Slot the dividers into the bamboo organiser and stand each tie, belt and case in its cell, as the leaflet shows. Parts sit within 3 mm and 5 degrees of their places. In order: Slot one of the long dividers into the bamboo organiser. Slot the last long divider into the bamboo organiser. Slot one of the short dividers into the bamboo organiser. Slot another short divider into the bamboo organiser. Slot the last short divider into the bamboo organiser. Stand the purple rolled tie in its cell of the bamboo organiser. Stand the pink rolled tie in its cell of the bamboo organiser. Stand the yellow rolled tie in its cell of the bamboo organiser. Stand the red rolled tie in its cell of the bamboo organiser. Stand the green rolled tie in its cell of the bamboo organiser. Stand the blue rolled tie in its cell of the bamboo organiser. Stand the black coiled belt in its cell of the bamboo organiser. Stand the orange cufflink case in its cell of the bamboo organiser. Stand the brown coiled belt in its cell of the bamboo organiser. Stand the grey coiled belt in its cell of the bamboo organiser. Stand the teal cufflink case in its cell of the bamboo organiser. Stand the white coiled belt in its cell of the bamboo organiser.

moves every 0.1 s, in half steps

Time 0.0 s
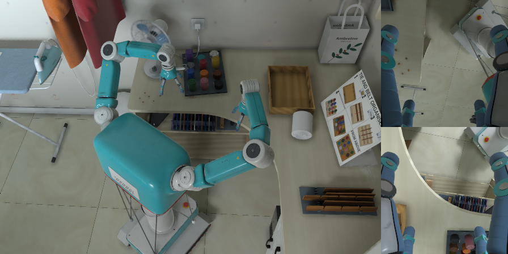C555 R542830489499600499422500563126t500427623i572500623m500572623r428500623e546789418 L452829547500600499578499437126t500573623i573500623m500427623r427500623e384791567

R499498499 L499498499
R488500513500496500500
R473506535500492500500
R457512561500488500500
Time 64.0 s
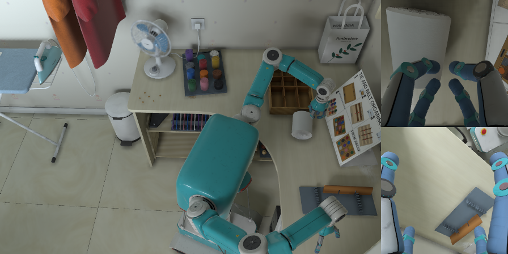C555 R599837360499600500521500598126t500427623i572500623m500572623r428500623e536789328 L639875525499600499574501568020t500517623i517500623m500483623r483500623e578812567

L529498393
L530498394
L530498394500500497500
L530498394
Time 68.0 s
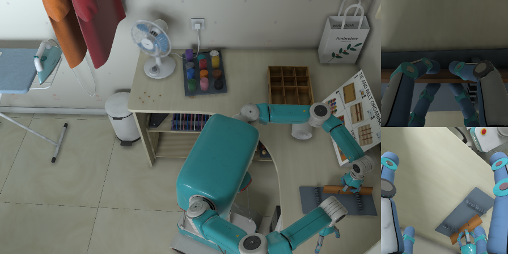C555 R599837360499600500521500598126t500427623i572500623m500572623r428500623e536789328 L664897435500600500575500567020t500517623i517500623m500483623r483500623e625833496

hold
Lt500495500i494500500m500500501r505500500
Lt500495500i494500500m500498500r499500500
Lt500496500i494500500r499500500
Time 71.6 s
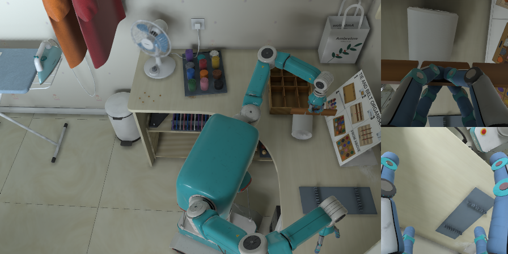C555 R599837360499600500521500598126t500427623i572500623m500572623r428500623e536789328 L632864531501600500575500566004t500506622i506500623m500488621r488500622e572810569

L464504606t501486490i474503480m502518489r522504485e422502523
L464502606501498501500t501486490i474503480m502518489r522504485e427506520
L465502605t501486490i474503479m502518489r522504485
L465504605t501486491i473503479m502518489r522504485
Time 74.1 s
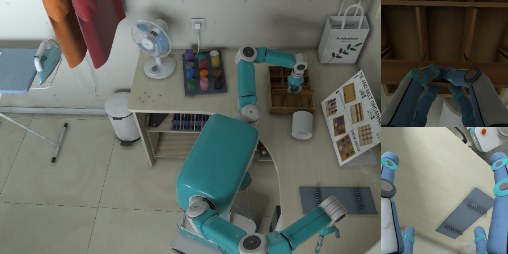C555 R599837360499600500521500598126t500427623i572500623m500572623r428500623e536789328 L617882578500600500573500568004t500506622i506500623m500488622r487500622e546811574

L497522500500498500500t501485490i472505477m504516491r521505486
L500518500t501485490i472505477m504516491r521506486
L500520500t501485490i472505477m504516491r521506486
L500528500t501485490i471505476m504515491r521506486e509508503
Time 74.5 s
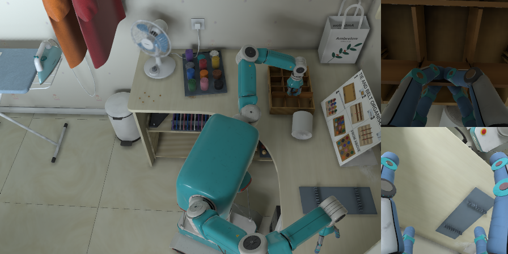C555 R599836360499600500521500598126t500427623i572500623m500572623r428500623e536789328 L617887577500600500572500569004t500506622i506500623m500488622r487500622e547812574

L497534500t501485490i471505476m504515491r521506486
L500536500t501485490i473505478m504515491r521506486
L499534499t501485490i473505478m504515491r521506486
L499526499t501485489i472505477m504515491r521506486
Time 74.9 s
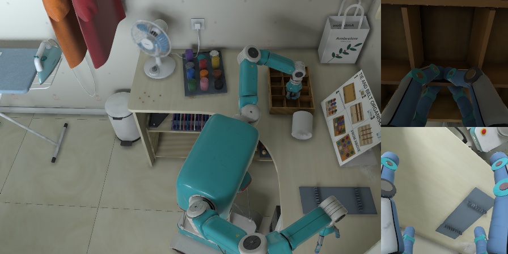C555 R599836360499600500521500598126t500427623i572500623m500572623r428500623e536789328 L617895578500600501573500569004t500506622i506500623m500488622r487500622e550813574

L499518499t501485490i473505478m504515491r521506486
Lt501483487i470505474m504518488r524506483
Lt501481486i468505470m504521486r527506480
Lt501480485i466504467m504524483r529505477
Lt501481486i466504466m504524483r529505477
Lt501485490i472504476m502519488r523504484
Lt500495497i489502494m501507497r509502496
Lt500501500i501500500m500499500r499500500
Lt500502500i502500500m500498500r498500500
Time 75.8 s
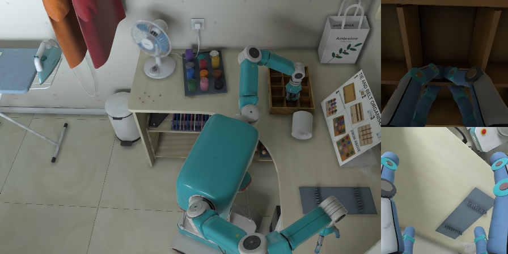C555 R599836360499600500521500598126t500427623i572500623m500572623r428500623e536789328 L617896578500600501573500569007t500508622i508500623m500487622r486500623e551813574

L500500500t500503500i503500500m500497500r497500500
Lt500503500i503500500m500496500r496500500
Lt500507500i508500499m500494500r494500500
Lt500507500i509500499m500495501
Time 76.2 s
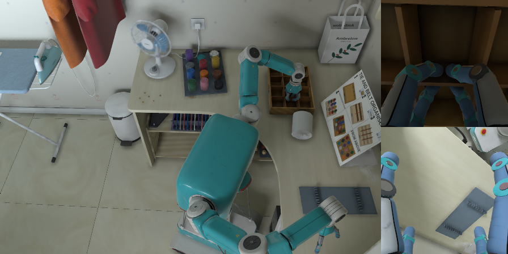C555 R599837360499600500521500598126t500427623i572500623m500572623r428500623e536789328 L617897577500600500573500569018t500513622i513500622m500482622r482500622e551813574

Li506500500m500498501r499500500
Lt500502501i502500501m500502501r503500501
Lr503500501
hold
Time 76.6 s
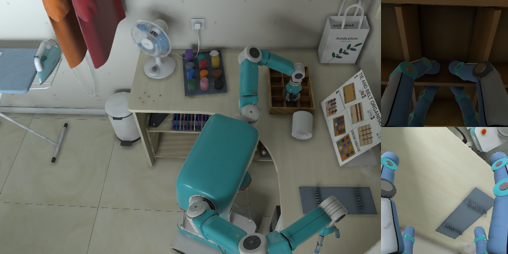C555 R599836360499600500521500598126t500427623i572500623m500572623r428500623e536789328 L617897577500600501573500569021t500517623i517500623m500482623r482500623e551813574

L497494500
L499472499
L501446496
L504424481500504500500e480500501
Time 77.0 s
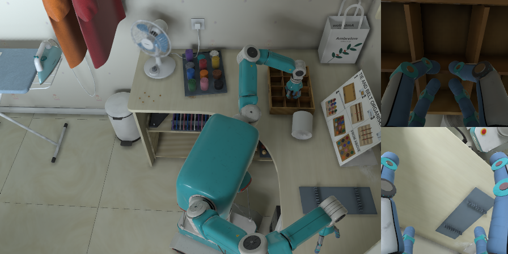C555 R599836360499600500521500598126t500427623i572500623m500572623r428500623e536789328 L617889577500600500573500569020t500517623i517500623m500483623r483500623e549812574

L509414461500508500500e486500500
L515418440500512500500e501498499
L519428424500514500500e515496498
L521436416500516500500e530498498
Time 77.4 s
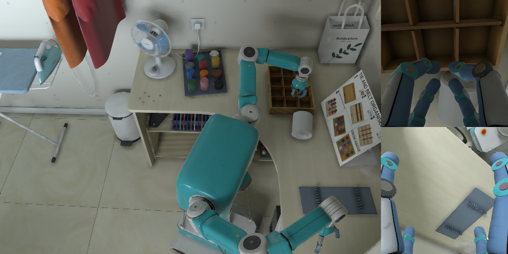C555 R599837360499600500521500598126t500427623i572500623m500572623r428500623e536789328 L621873563500600501579500562020t500517623i517500623m500483623r483500623e548812574

L521442413500518500500e538498497
L522446411499518501500e547500497
L521450416499516501500
L517460434500514500500
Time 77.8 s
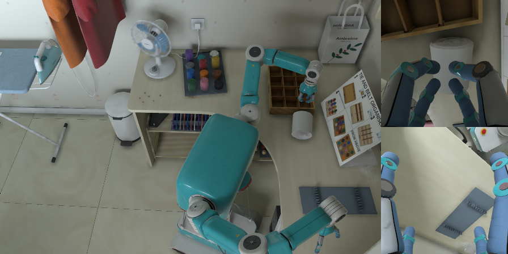C555 R599837360499600500521500598126t500427623i572500623m500572623r428500623e536789328 L625862544499600500586500551020t500517623i517500623m500483623r483500623e558811573

L508472456500510500500
L503484479
hold
hold
hold
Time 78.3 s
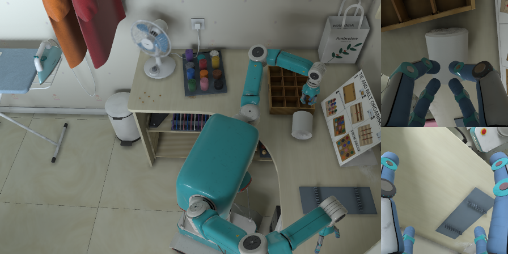C555 R599837360499600500521500598126t500427623i572500623m500572623r428500623e536789328 L626860540499600500588500548020t500517623i517500623m500483623r483500623e562811572

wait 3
L499498501
hold
hold
R475498504t500508500i492500500m500492500r508500500
R451500506t500512500i488500500m500488500r512500500
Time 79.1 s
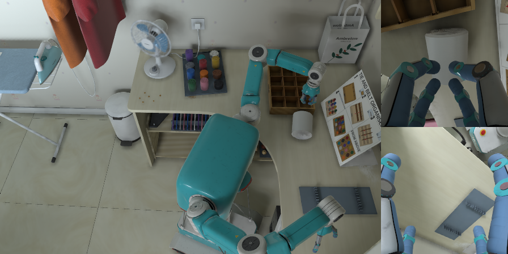C555 R596837360499600500521500598122t500432624i568500624m500568624r432500624e534789327 L627860540499600500587500548020t500517623i517500623m500483623r483500623e562811572

R428500510t500511500i489500500m500489500r511500500
R418500511t500509499i490500499m500490499r510500499
R431500510t500506500i490500500m500490500r510500500
R452500507t500505500i489500500m500489500r511500500
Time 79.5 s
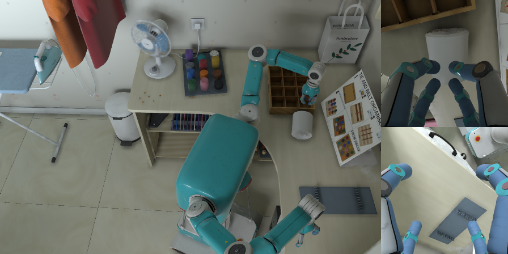C555 R581837362499600500521500598097t500444623i554500623m500554623r446500623e524787320 L626860540499600500587500548020t500517623i517500623m500483623r483500623e562811572

R476498505t500505500i488500500m500488500r512500500
Rt500506500i489500500m500489500r511500500
R500498500500498500500t500508500i489500500m500489500r511500500
R500498500t500508500i495500500m500495500r505500500
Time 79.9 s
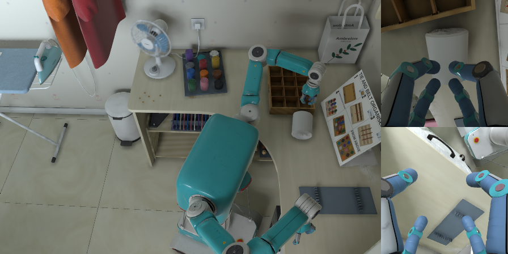C555 R580837362499600500520500598076t500452623i541500623m500541623r459500623e522786320 L626860540499600500587500548020t500517623i517500623m500483623r483500623e562811572

Rt500509500i495500500m500495500r505500500
Rt500509500i496500500m500496500r504500500
Rt500502500i494500499m500494499r506500499
Rt500510498i481500495m500481495r519500495
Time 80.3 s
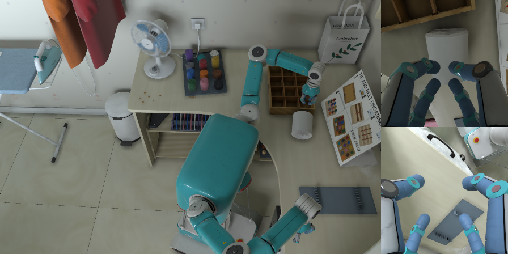C555 R580837362499600500520500598063t500460623i536500623m500536623r464500623e522787320 L626860540499600500587500548020t500517623i517500623m500483623r483500623e562811572

R500498500t500503499i496500499m500496499r504500499
Rt500512498i488500497m500488497r512500497
Rt500499501i509500502m500509502r491500502
R499498501
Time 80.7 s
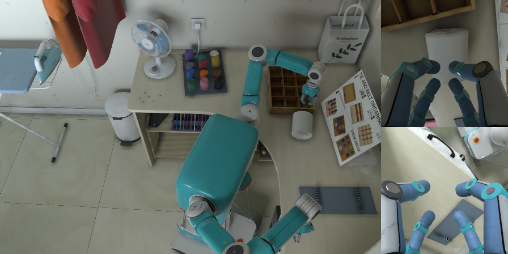C555 R580837362499600500520500598049t500467623i530500622m500530622r470500622e523787320 L626860540499600500587500548020t500517623i517500623m500483623r483500623e562811572

hold
B500500502
B499500507
B497500515
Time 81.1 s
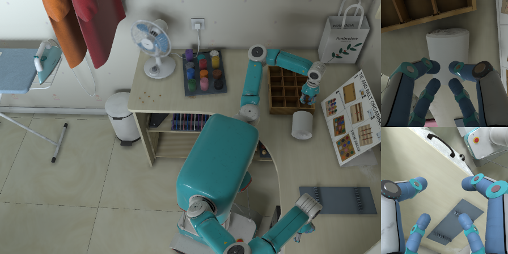C555 R581838363499600500519500598059t500464623i536500623m500536623r464500623e523787320 L626860541499600500587500549020t500517623i517500623m500483623r483500623e561811572

B495500524
L494498503 B493501532
L497498503 B492502539
R501498501 L499498501 B491503547
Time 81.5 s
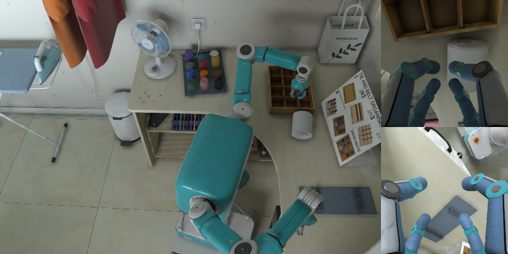C555 R584837370499600500510500599059t500464623i536500623m500536623r464500623e530787322 L613860552500600500582500557020t500517623i517500623m500483623r483500623e548811577

B489503555
L499498501 B488504563
R499498501 B487506571
L499498501 B486507579
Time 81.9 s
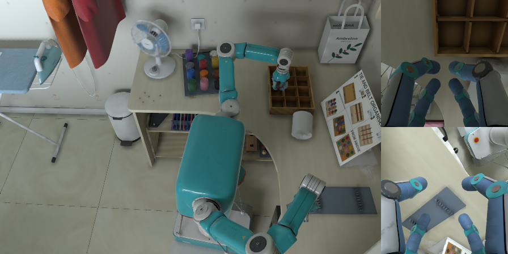C555 R589838384499600500495500600059t500464623i536500623m500536623r464500623e542787327 L589860568499600500573500568020t500517623i517500623m500483623r483500623e523811582

R501498501 B484508587
B483509593
L499498501 B482511598
B482512604
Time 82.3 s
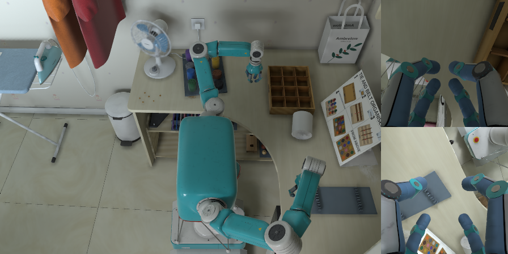C555 R592837402499600499475500597059t500464623i536500623m500536623r464500623e558787337 L555860583499600500557500582020t500517623i517500623m500483623r483500623e488811582

B482514609
R500498500 B482516612
L500498500500498500500 B482518614
B483519614
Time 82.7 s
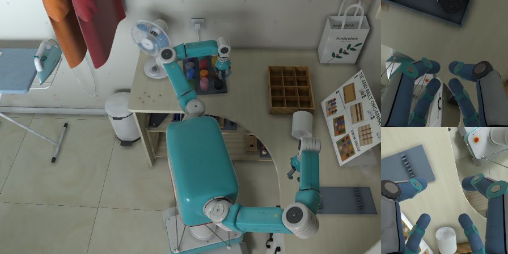C555 R592837425499600499452500588059t500464623i536500623m500536623r464500623e574787353 L513860591499600500535500594020t500517623i517500623m500483623r483500623e448811575

R499498501 B484521613
L500498500 B486523610
R500498500 B488525608
B489526606
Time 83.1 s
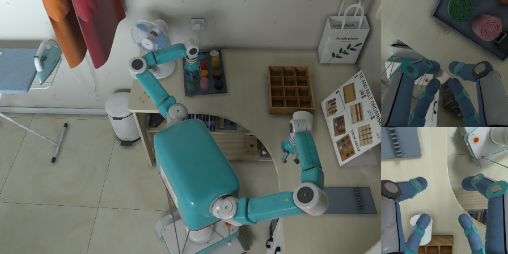C555 R588837443500600499436500577059t500464623i536500623m500536623r464500623e586787371 L477860590500600500516500599020t500517623i517500623m500483623r483500623e412811558

B489527603
B490529596
B491531589
L501498501 B492532583
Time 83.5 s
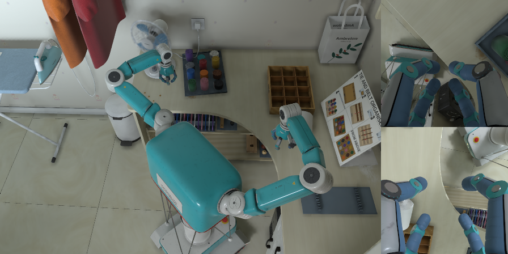C555 R580837463500600499420500560059t500464623i536500623m500536623r464500623e594787391 L439860581500600500493500600020t500517623i517500623m500483623r483500623e386811538

B493533574
B494535564
R500498500 L501498501500502500500 B495536551
R501498499 B496538540
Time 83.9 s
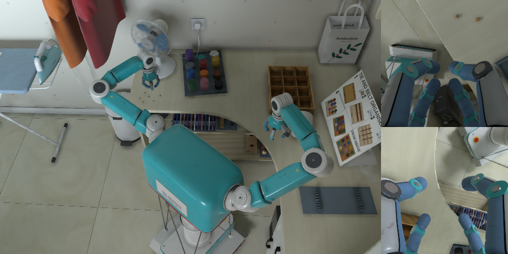C555 R574837475500600499413500549059t500464623i536500623m500536623r464500623e598787406 L418860573500600500480500598020t500517623i517500623m500483623r483500623e370811521

L503498500 B497539529
B498540518
L501498501 B499540508
R498498496 B501541506
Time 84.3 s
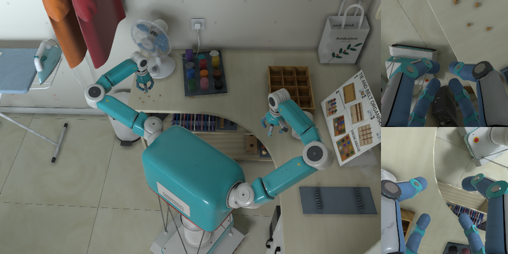C555 R572838480500600499410500543059t500464623i536500623m500536623r464500623e599787413 L411860569500600500475500597020t500517623i517500623m500483623r483500623e365811514

B503542508
L500498500 B506542506
B509543505
L503498500 B511543512
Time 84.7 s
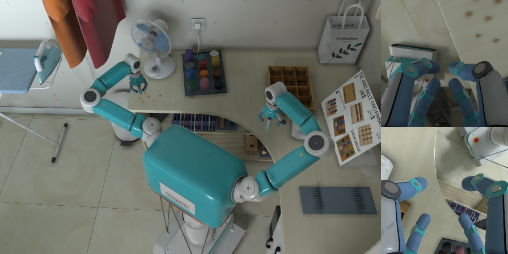C555 R570838491500600499406500535059t500464623i536500623m500536623r464500623e603787426 L402859566500600500466500594020t500517623i517500623m500483623r483500623e361811508

B513544519
B516545525
R501498501 L500498500 B518546532
R500498503 B520547538
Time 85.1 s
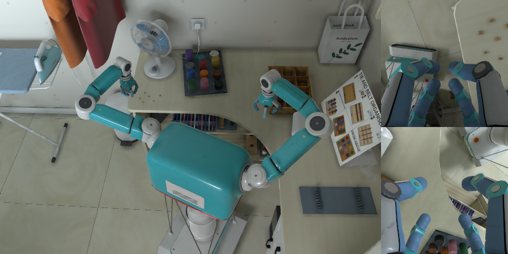C555 R566838510500600499402500522059t500464623i536500623m500536623r464500623e607787448 L389860560500600500454500589020t500517623i517500623m500483623r483500623e357811498

L497498500 B522548543
B524550547
B526551553
L499498499 B527552556
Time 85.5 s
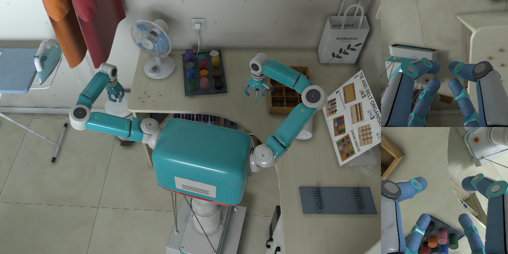C555 R556837536500600499400500502059t500464623i536500623m500536623r464500623e609787483 L372860550500600500437500578020t500517623i517500623m500483623r483500623e353811483

R499498501 B527554559
B528556561
B529558563
B530560565
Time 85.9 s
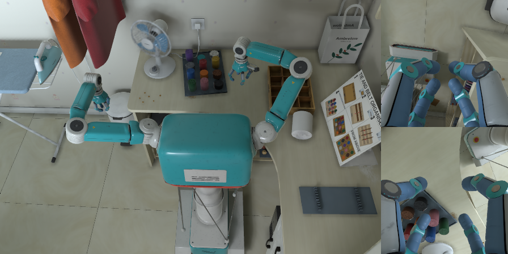C555 R537837564501600499402500479059t500464623i536500623m500536623r464500623e601787524 L356860535500600499420500560020t500517623i517500623m500483623r483500623e353811465

B530561566
B530563565
R499498499 B530565563
B531568561
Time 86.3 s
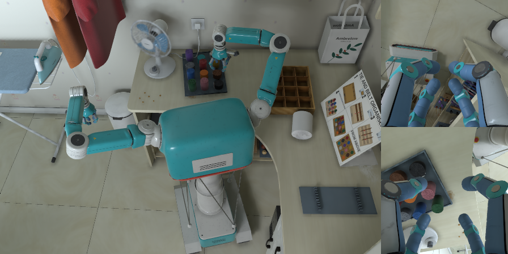C555 R512838587501600499411500455059t500464623i536500623m500536623r464500623e584787565 L343860513500600499408500539020t500517623i517500623m500483623r483500623e358811445

B532570559
B534571557
B535573555
B534573553
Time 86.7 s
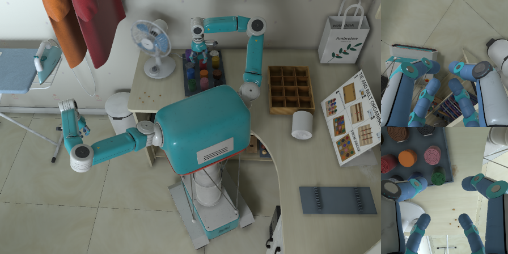C555 R484838603501600500423500436059t500464623i536500623m500536623r464500623e559787597 L336860493500600500402500517020t500517623i517500623m500483623r483500623e366811430

B533575549
L499498499 B531576542
B528577536
L500498500 B525578531
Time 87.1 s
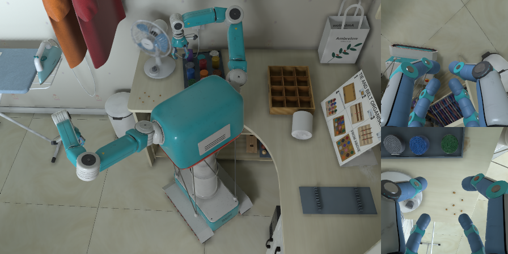C555 R459838612501600500436500423059t500464623i536500623m500536623r464500623e533787620 L333860477500600500400500499020t500517623i517500623m500483623r483500623e375811420

B522579524
L504496496 B500500499
B497503488
R496502499 B496506477
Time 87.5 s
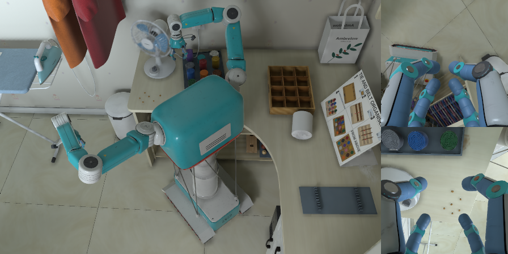C555 R460837609501600500436501423059t500464623i536500623m500536623r464500623e529787621 L335860475500600500400500499020t500517623i517500623m500483623r483500623e378811416

hold
hold
hold
hold
